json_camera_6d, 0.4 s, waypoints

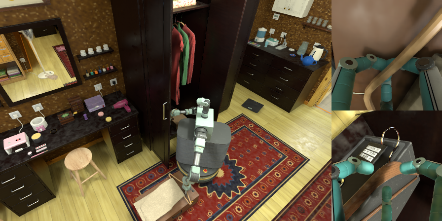R -48 165 2579, -69 58 43, -65 -76 -1, 46, tips 0 -31 133, 27 15 133, -27 16 133. L 229 889 2149, 5 74 67, -23 66 -71, 0, tips 0 5 133, 5 -4 133, -5 -4 132. Camera 2275, 0 -75 -67
{"right": {"position": [-0.048, 0.165, 2.579], "rotation": [-0.325, 0.290, -0.900, -0.648, -0.762, -0.012], "gripper": 0.046, "thumb": [0.000, -0.031, 0.133], "index": [0.027, 0.015, 0.133], "middle": [-0.027, 0.016, 0.133]}, "left": {"position": [0.229, 0.889, 2.149], "rotation": [0.973, 0.118, -0.201, -0.227, 0.664, -0.713], "gripper": 0.000, "thumb": [0.000, 0.005, 0.133], "index": [0.005, -0.004, 0.133], "middle": [-0.005, -0.004, 0.132]}}

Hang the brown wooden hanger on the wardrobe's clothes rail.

{"right": {"position": [-0.006, 0.143, 2.602], "rotation": [-0.223, 0.402, -0.888, -0.328, -0.889, -0.320], "gripper": 0.054, "thumb": [0.000, -0.035, 0.136], "index": [0.030, 0.018, 0.136], "middle": [-0.030, 0.017, 0.136]}, "left": {"position": [0.229, 0.890, 2.149], "rotation": [0.973, 0.117, -0.201, -0.227, 0.664, -0.713], "gripper": 0.016, "thumb": [0.000, -0.010, 0.120], "index": [-0.015, 0.008, 0.113], "middle": [0.015, 0.009, 0.112]}}
